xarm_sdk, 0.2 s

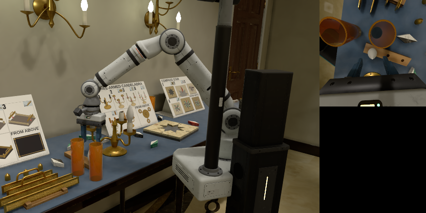R 229 552 903, 1 1 -100, 59 81 1, 56. Base. Camera -933 681 1333, 91 -34 -23, -34 -94 4
arm.set_servo_cartesian([229.2, 552.2, 903.2, 179.4, 0.0, 143.7])
arm.set_gripper_position(432)
base.move(0.0, 0.0, 0.0)

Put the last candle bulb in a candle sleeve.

arm.set_servo_cartesian([229.2, 552.3, 903.0, 179.4, 0.0, 143.7])
